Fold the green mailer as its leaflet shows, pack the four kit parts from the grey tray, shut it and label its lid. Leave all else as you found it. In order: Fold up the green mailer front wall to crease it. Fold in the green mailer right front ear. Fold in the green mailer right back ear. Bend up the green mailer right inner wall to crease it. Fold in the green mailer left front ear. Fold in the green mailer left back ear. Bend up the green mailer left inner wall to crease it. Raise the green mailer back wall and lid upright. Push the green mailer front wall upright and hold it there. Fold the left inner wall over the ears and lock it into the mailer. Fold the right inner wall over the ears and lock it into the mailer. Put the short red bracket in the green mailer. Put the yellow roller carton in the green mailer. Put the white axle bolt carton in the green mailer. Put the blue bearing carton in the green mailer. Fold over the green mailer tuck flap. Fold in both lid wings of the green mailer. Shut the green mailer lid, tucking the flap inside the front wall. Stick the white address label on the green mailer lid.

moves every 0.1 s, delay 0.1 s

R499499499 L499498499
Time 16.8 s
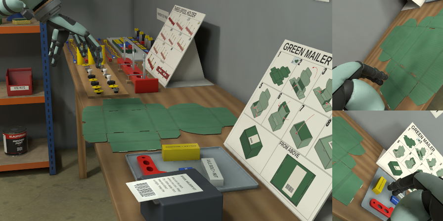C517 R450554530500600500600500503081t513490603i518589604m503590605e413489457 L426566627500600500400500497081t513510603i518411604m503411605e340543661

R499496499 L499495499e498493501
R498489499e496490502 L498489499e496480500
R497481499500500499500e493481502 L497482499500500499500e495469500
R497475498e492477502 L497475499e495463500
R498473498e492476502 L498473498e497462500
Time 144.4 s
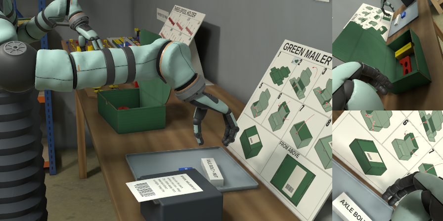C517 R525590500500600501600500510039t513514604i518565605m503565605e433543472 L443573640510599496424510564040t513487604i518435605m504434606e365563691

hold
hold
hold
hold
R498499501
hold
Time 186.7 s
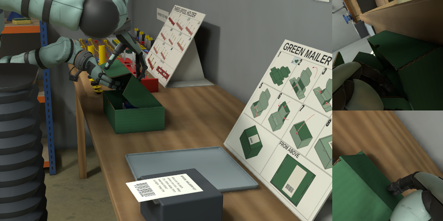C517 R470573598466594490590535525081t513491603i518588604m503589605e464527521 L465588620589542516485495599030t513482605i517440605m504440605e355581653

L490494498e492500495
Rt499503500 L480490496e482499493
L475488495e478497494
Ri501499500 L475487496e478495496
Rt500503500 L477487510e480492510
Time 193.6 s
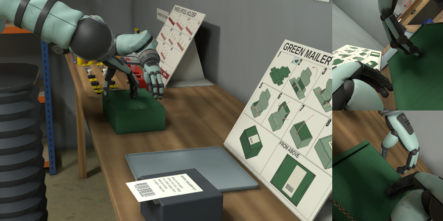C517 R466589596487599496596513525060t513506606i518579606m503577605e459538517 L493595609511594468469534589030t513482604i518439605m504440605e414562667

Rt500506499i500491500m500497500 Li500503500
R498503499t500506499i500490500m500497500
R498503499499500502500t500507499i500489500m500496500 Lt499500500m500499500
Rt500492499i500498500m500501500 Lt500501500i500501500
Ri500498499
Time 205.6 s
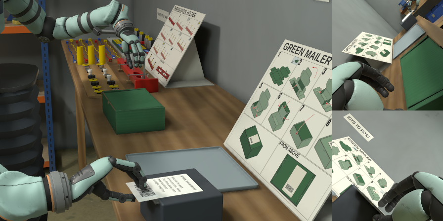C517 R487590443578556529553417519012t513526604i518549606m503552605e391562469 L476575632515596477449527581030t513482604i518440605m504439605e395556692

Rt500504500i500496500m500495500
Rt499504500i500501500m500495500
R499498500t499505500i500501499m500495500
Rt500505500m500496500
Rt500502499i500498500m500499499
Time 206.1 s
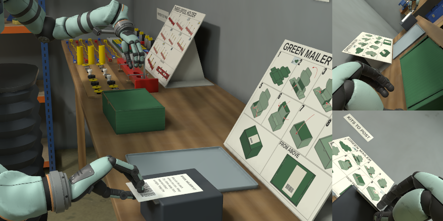C517 R487590443578556529553417519004t513530605i518546605m503545606e391562469 L476575632515596477449527581030t513482604i518440605m504439605e395556692

Rt500506497i500496499m500497498
R499497500t500508497i499494499
R497494500t500509497i499495498m501496498
R494490499500500499500i499495498
R490485497t501508497i500493497m500495498e490501500
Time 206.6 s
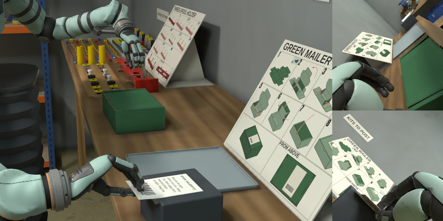C517 R487589443578556529553417519000t513533604i517544605m503545606e390562469 L476575632515596477449527581030t513482604i518440605m504439605e395556692

R486481495501500498500t501508497
R486480496501500497500
R487477496
R485468495501500497500
R485464503502500497500
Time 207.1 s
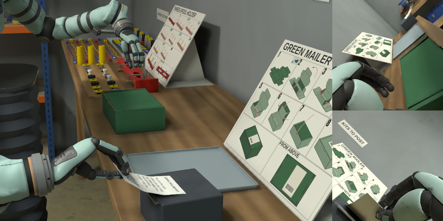C517 R480580441579554529550416519000t513534603i518543605m503543605e382561468 L476575632515596477449527581030t513482604i518440605m504439605e395556692

R489470522502501498500
R494478541502502498500
R496487554
R497493560501501500500e478513525
R498495562e481512525
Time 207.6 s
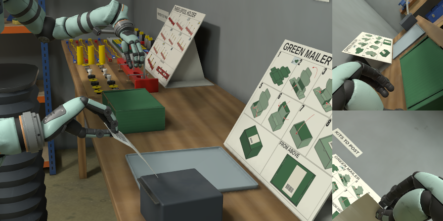C517 R476567456582550528548414515000t513534603i518543605m503543605e368563473 L476575632515596477449527581030t513482604i518440605m504439605e395556692

R499496562501500500500e484509521
R499498562502500500500t501507498i499493497
R498498562
R498498561501500500500
R499499561
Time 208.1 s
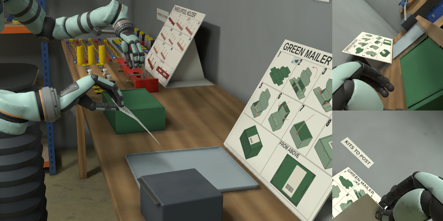C517 R476565490582550528549414512000t513534604i518542605m503543605e358568484 L476575632515596477449527581030t513482604i518440605m504439605e395556692

R499499562501500500500
R499498562501501500500
R499499562
R498500561501500500500
R498501560501500501500e532514506
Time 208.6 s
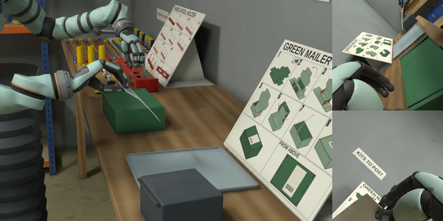C517 R476565524583550527549413509000t513534604i518542605m503543605e363565478 L476575632515596477449527581030t513482604i518440605m504439605e395556692

R498500561e531520518
R498500562500500501500e527524532
R498500562e523525542
R498500562500500500500e520522548
R498500562501500500500e517518551
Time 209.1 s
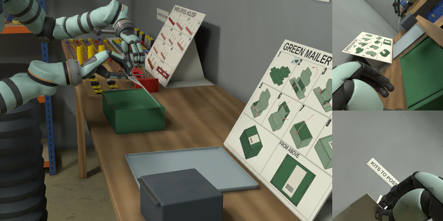C517 R476565558583550526550414507000t513534604i518542605m503543605e377577492 L476575632515596477449527581030t513482604i518440605m504439605e395556692

R499500562501500501500e522512547
R497502558501500501500e529507536
R492507547501500501500i499493497m501498499e520504528
R490509532501500501500e506502523
R494505515500500500500
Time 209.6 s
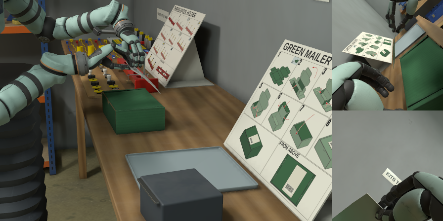C517 R475567589583550525551414504000t513534604i518542605m503543605e389583515 L476575633515596477449527581030t513482604i518440605m504439605e395556692

hold
R499499499
hold
hold
hold
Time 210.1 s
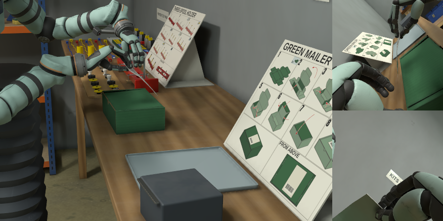C517 R473568593583550525551414504000t513534604i518542605m504543605e389583518 L476575632515596477449527581030t513482604i518440605m504439605e395556692

R500499498
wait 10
Rt502507498m500498499
hold
hold
hold
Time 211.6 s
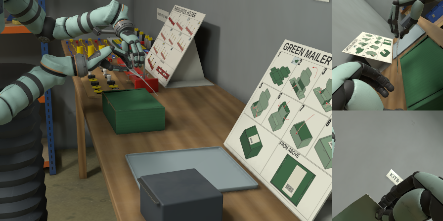C517 R474569593583550525551414504000t513534604i518542605m504543605e389583518 L476575632515596477449528581030t513482604i518440605m504439605e395556692

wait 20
R497508497501500499500
R495517496 L500499497
R493518496501500498500 L504501485503502501500
R491516496501500496500 L509503473506505503500
R490514495502500496500 L511504469507506504500
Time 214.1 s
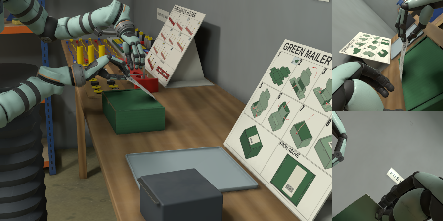C517 R471575592584547526548413502000t513534604i518542605m504543605e387583516 L477576628513597479450524583030t513482604i518440605m504439605e398556691

R490512495502500496500 L511504468507506504500
R490512496501500496500 L511503469507506503500e530497478
R491512497502500495500 L510503469507505503500
R492513497502500495500 L510504469507505503500
R493513497501500496500 L510504471506505503500
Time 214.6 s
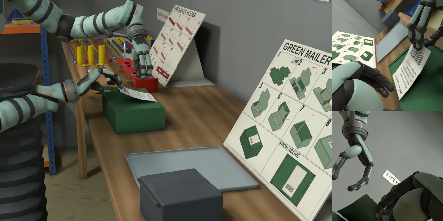C517 R467583590588539527540409499000t513534604i518542605m504543605e385583512 L483579612504600492459509591030t513482604i518440605m504439605e415553680

R496508498501500497500 L506501482504503502500
hold
hold
L498499501
hold
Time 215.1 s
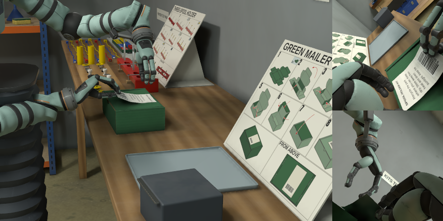C517 R465586590589535527537407498000t513534604i518542605m504543605e386583511 L486580606501600497462503593030t513482604i518440605m504439605e422551673

hold
hold
L499498498
hold
hold
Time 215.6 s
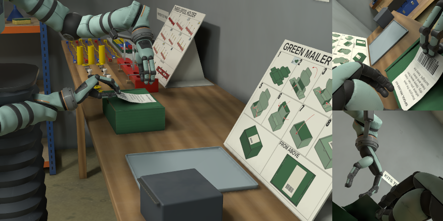C517 R465586590589536527537407498000t513534604i518542605m504543605e386583511 L486581605501600497462504592030t513482604i518440605m504439605e422551673

hold
hold
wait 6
Rt502507498m500499500
hold
hold
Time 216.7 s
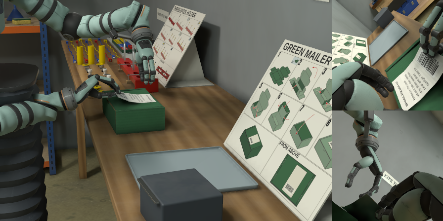C517 R465586590589536527537407499000t513534604i518542605m504544605e386583511 L486581605501600497462504592030t513482604i518440605m504439605e422551673

hold
hold
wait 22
Rm500497499
hold
hold
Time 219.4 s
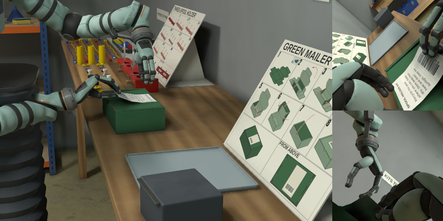C517 R465586590589536527537407499000t513534604i518542605m504544606e386583511 L486581605501600497462504592030t513482604i518440605m504439605e422551673

hold
hold
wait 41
R498499500498502500500 L502503491
R498499501496505499500 L505507481
R498499501495505499500 L506509478500501499500
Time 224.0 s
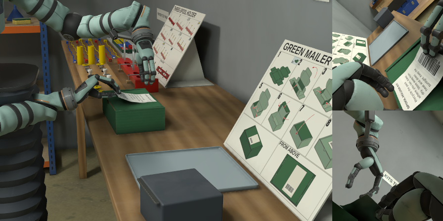C517 R465586590590536524537407500000t513534604i518542605m504544606e385583513 L486582603501600497462504593030t513482604i518440605m504439605e424551669

R498498500496504499500 L505508480
R498498500498503499500 L502504488
L500500496
hold
R499499500
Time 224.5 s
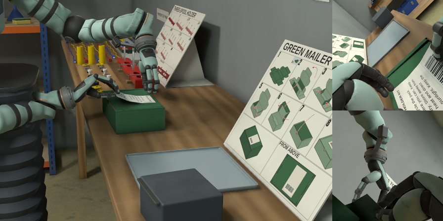C517 R465586590592536518536407502000t513534604i518542605m504544606e384583515 L488585596502600497463504593030t513482604i518440605m504439605e425552665

hold
hold
Rt501507498m500497498
hold
hold
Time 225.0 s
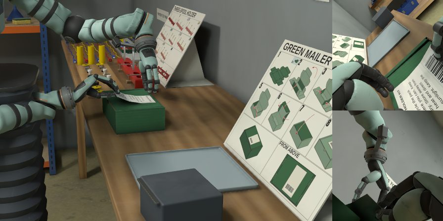C517 R465586590592536518536407502000t513534604i518542605m503543606e384583515 L488585596502600496463504593030t513482604i518440605m504439605e425552665

hold
hold
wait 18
L499505499
L499510499
L499509500
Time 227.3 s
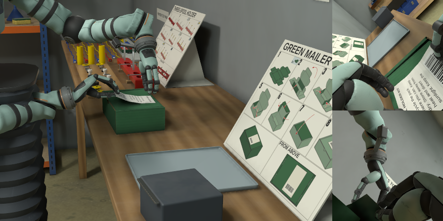C517 R465586590592536518536407502000t513533604i518542605m503543605e384583515 L488587596502600497463504593030t513482604i518440605m504439605e425553664

L499507500
L499506499
L499505499
Lt500500501i500500501
L499504500
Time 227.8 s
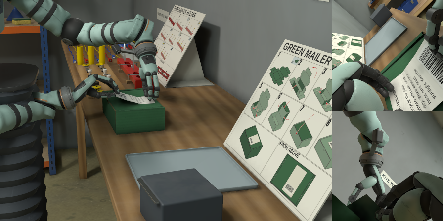C517 R465586590592536518536407502000t513533604i518542604m503543605e384583515 L488590596502600496463504593030t512482604i518440605m504439605e424554664

Rt502509497i499493497
hold
Rt501507498i499494498m500498499
Rt500502499i500498499m500499499
Rt500499500i500501500m500501500
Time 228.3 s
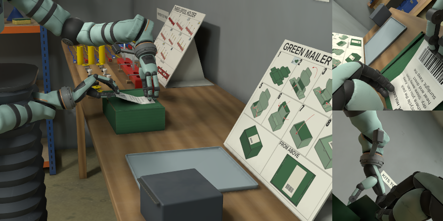C517 R465586590592536518536407502000t513533604i518542605m503543605e384583515 L488590596502600497463503593030t512482604i518439606m504439605e424554663

Rt500499500i500502500 Lt501500501
Rt500498500i500502500m500502500
Rt500497500i500503500m500503500
Rt500494500i500506500m500508500
Rt500492500i500508501m500508500 Lt501500500
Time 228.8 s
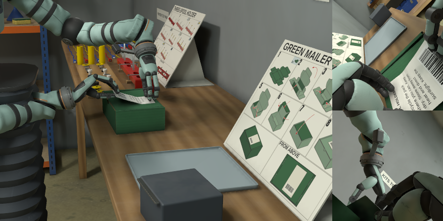C517 R465586590592536518536407502002t513531605i518544605m503545605e384583515 L488590596502600497463503593030t512482605i518440606m504439605e425554663

Rt500492500i500507501
Rt500494499
Ri500502500
R496498499
R491497497
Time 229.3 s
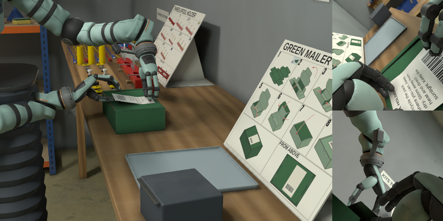C517 R465586590592536518536407502020t513521604i518553605m503553605e384583515 L488590596502600497463503593030t513482605i518440606m504439605e425554663

R487496496t500502500
R485495495 Lt497501500
R483494492t499503500 Lt495502500
R482493491t498504500 Lt493503500
R487495494t498504500 Lt494504501
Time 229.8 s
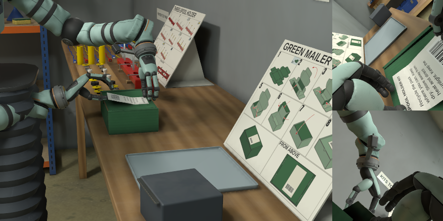C517 R459585588592536518536407502020t514521605i518553605m503553605e380582512 L488590595502600497463504593027t517479604i518440606m504439605e424554663

R495497497t498503500 Lt495504501
Lt495505501
hold
Rt500501500 Lt495506501
hold
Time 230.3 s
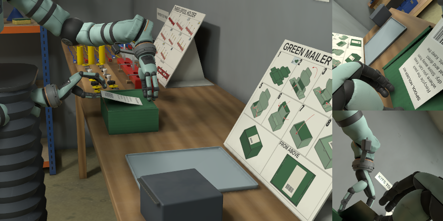C517 R456583586592536518536407502016t511525604i518553605m503553605e377582510 L488590595502600497463504593028t514480604i518440606m504439605e424554663

R501499501t501500500
R501500502 Lt495507500
Rt501499500
R501499501
Lt495507501
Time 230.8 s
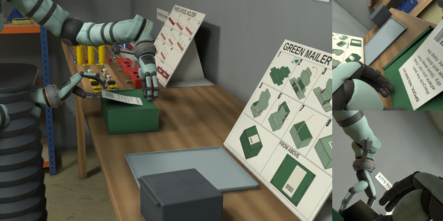C517 R456584587592536518536407502016t512525604i518553605m503553605e377582511 L488590595502600497463504593028t513480604i518440606m504439605e424554663

Lt495508501
Rt501499500
R503499501 Lt494508501
R506499503
R508499504 Lt494509501
R508499505
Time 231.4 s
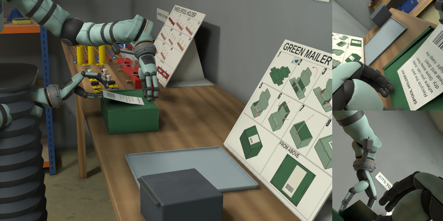C517 R457584587592536518536407502017t513524604i518553605m503553605e378582511 L488590595502600497463504593029t513481604i518440606m504439605e424554663

R505499504t499500500
R502499501
Lt494510500
hold
hold
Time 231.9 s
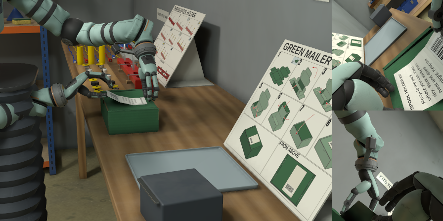C517 R459584588592536518536407502017t513524605i518553605m503553605e380582513 L488590595502600497463504593029t513481605i518440606m504439605e424554663

L500501502
L499498500
L499493500t497506500
L498489499t500501500
R500499500500498500500 L494487497500503500500t504494500
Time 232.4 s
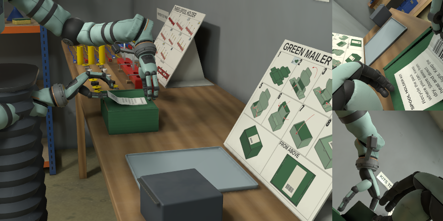C517 R460584588592536518536407502017t513524604i518553605m503553605e380582513 L488589595502600497463504593038t508490605i518440606m504439605e425554664

R501499501500496500500 L489487494500506500500t505493500
R502498501500495500500 L492492495500505500500t504494500
R503498501500495500500
Rt500501500
hold
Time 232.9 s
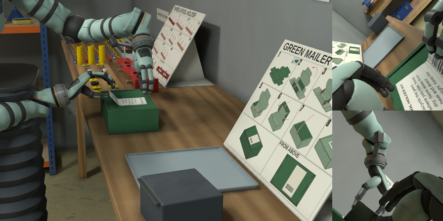C517 R461584589590536524536407505017t512524604i518553605m503553605e383582510 L485585593501600497469504595031t512483605i518440606m504439605e426552665

R499499500t501500500
L498498500
hold
Rt502500500
R499499500
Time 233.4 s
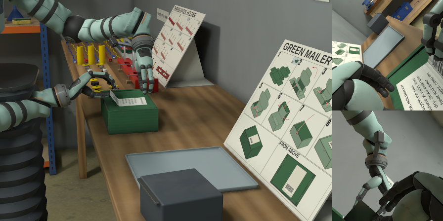C517 R461584589590536524536407505017t512524604i518553605m503553605e383582509 L485584593501600497469504595031t513483605i518440606m504439605e426552665

R498499500
hold
hold
hold
R499500500499501503500 L490500510e491506508
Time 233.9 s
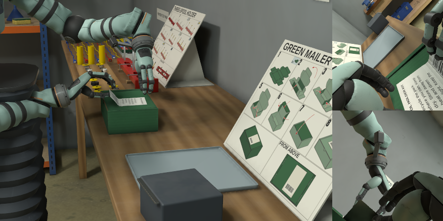C517 R461584589590536524536407505017t512524604i518553605m503553605e383582509 L485585593501600497469504595031t513483605i518440606m504439605e426552665

R500502500498503507500 L481502521
R500502501498504509500 L478503525
R500502501498505509500t500498500 L479503525500501500500
R501502501498505509500 L479503524
R501502500498504509500 L481502522
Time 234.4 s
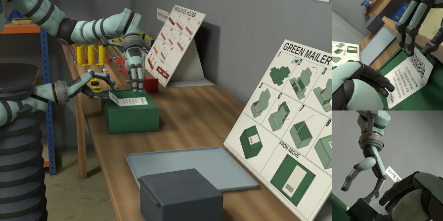C517 R461585589586548518548412505015t513525604i518553605m503553605e378582514 L477586604502600497469504595031t513483605i518440606m504439605e417555674

R501502499498504509500t500498501e493500510 L488501513
R501502499498504508500e498500508
R500501499
R499499499500501501500
hold
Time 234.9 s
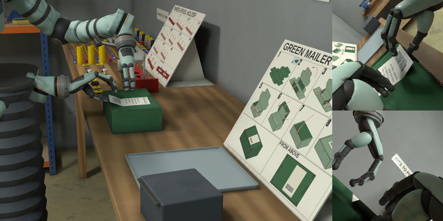C517 R462588589579560511560420504018t513523605i518553605m503553605e375582519 L472587610502600496470504595031t513483605i518440606m504439605e411556680

hold
Rt499501500i500497500m500497500 L501500503
Ri500495500m500495500 L502502507500499500500
R500498499i500495500m500495500e505501498 L502504506
R500497499i500495500m500495500e507501496 L501506503500499500500
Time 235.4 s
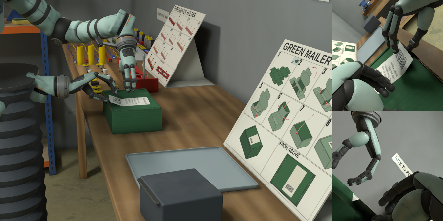C517 R462588589579560510560420504014t513524605i518551605m503551605e375582519 L473588612501600496469504595031t513483605i518440606m504439605e411556681

Ri500495500m500495500e504500498 L500506501
Ri500494500m500495500 L499504500
Rt500503499i500498499m500500499
Rt500508498i499497498m500500499 L499502499
Rt500508498i499497498m500500499
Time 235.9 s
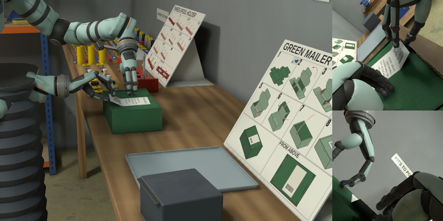C517 R462587589579560510560420504006t513526604i518543606m503545605e377582518 L473590613501600497468504595030t512482605i518440606m504439605e410556680

Rt500508498i500498498m500497499
R501496500t500506499i500499499e504501498 Lt500499500
R503493500500499500500i500499499e509501497
R503491500500498500500t500506499m500499500e507501497
R504490500i500498499m500498501e505500499
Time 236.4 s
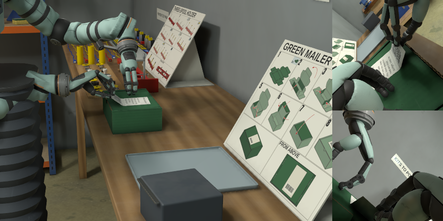C517 R462586589579560511560420504000t513530604i517540605m503542604e379583517 L473590613501600497468503595030t512482604i518440606m504439605e410556680

R504490500
R504489500
R505488500500500499500t501506498
R505488500500500498500m500499499
R505488501501500498500
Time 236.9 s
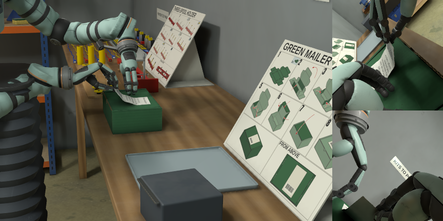C517 R465581589579560512560420505000t513530604i517539604m503541605e381583518 L473590613501600497468503595030t512482604i518440606m504439605e410556680

R505488501501500498500
R505488500500500498500
R504488500500500497500 Lt500499500
R504487500501500497500
R504487500501500497500 Lt499499500
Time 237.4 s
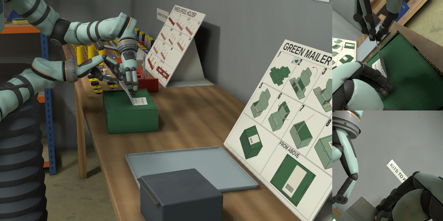C517 R468575590582556512556417505000t513529604i517539604m503541604e383583519 L473590613501600497468503595030t514482604i518440606m504439605e410556680

R504487500500500497500
R503487500500500497500t500510497i500501500 Lt498500500
R503488501501500497500t500510498m500499500
R503489501501500497500 Lt498501500
R502493500t501507499 Lt497501500
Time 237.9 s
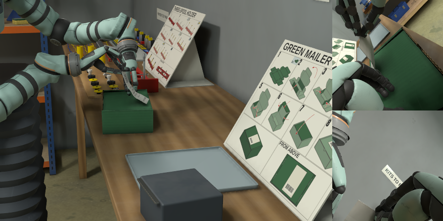C517 R471568590585552512552414504000t513530604i517537604m503541604e386583520 L473590613501600497468504595029t514481604i518440606m504439605e410556680

Rt501503499i500501500
hold
Rt501505499i500499500m501498500 Lt497502501
Rt502505499
Rt502505499m500499500
